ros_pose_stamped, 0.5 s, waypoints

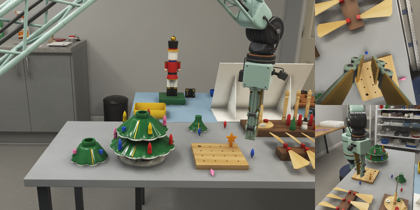R 883 -349 101, -1 1 -100, -98 -19 1, 25. Base. Camera -134 -677 513, 78 55 -30, 58 -81 1
pose: {position: {x: 0.8826, y: -0.3486, z: 0.1006}, orientation: {x: -0.771, y: 0.636, z: 0.009, w: 0.001}}
gripper: {position: 0.0249}
base: {forward: 0.0000, left: 0.0000, turn_left: 0.000}

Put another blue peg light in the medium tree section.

pose: {position: {x: 0.8895, y: -0.3656, z: 0.0936}, orientation: {x: -0.750, y: 0.661, z: 0.001, w: -0.002}}
